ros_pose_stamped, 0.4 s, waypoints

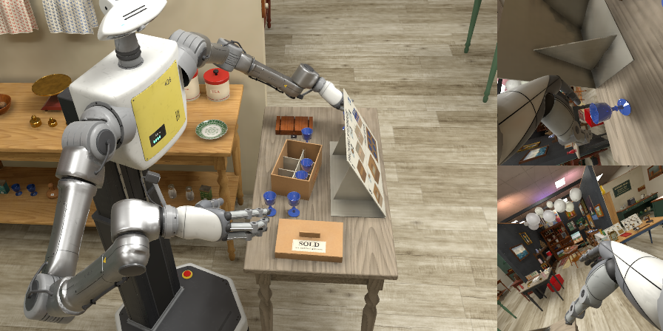R 530 -291 1411, 22 88 -43, 98 -17 14, 104, tips 9 -10 133, 25 112 135, 7 113 135, -11 113 131. L 423 802 917, 46 61 -64, -80 60 0, 40, tips 12 -12 134, 16 -90 136, 7 -47 80, -11 -43 71. Base. Camera 948 -976 2238, -37 65 -66, 89 45 -6
right_pose: {position: {x: 0.5300, y: -0.2907, z: 1.4106}, orientation: {x: -0.624, y: -0.570, z: -0.445, w: 0.298}}
right_gripper: {position: 0.1037}
right_thumb: {thumb_x: 0.0088, thumb_y: -0.0100, thumb_z: 0.1331}
right_index: {index_x: 0.0249, index_y: 0.1122, index_z: 0.1349}
right_middle: {middle_x: 0.0065, middle_y: 0.1127, middle_z: 0.1353}
right_ring: {ring_x: -0.0114, ring_y: 0.1131, ring_z: 0.1314}
left_pose: {position: {x: 0.4228, y: 0.8022, z: 0.9170}, orientation: {x: -0.404, y: 0.811, z: 0.189, w: 0.379}}
left_gripper: {position: 0.0400}
left_thumb: {thumb_x: 0.0123, thumb_y: -0.0123, thumb_z: 0.1343}
left_index: {index_x: 0.0158, index_y: -0.0898, index_z: 0.1360}
left_middle: {middle_x: 0.0068, middle_y: -0.0473, middle_z: 0.0800}
left_ring: {ring_x: -0.0110, ring_y: -0.0433, ring_z: 0.0713}
base: {forward: 0.0000, left: 0.0000, turn_left: 0.000}

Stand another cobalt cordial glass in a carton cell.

right_pose: {position: {x: 0.5304, y: -0.2906, z: 1.4105}, orientation: {x: -0.623, y: -0.570, z: -0.445, w: 0.298}}
left_pose: {position: {x: 0.4225, y: 0.8014, z: 0.8909}, orientation: {x: -0.405, y: 0.812, z: 0.186, w: 0.376}}
left_gripper: {position: 0.0339}
left_thumb: {thumb_x: 0.0133, thumb_y: -0.0173, thumb_z: 0.1343}
left_index: {index_x: 0.0168, index_y: -0.0868, index_z: 0.1360}
left_middle: {middle_x: 0.0068, middle_y: -0.0473, middle_z: 0.0801}
left_ring: {ring_x: -0.0111, ring_y: -0.0435, ring_z: 0.0709}
